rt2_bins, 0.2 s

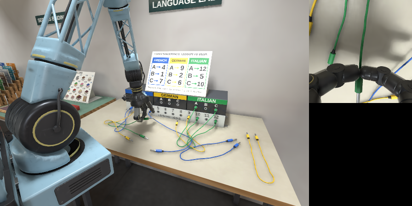R 537 162 84, 12 -3 -99, 90 42 10, 0, tips 0 -13 158, 30 104 173, 0 9 160, -30 104 173. Base. Camera 5 -466 501, 66 66 -36, 70 -72 -2

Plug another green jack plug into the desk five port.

0 135 131 136 135 125 166 255 128 131 126 128 128 128 128 124 125 128 128 128 128 128 128
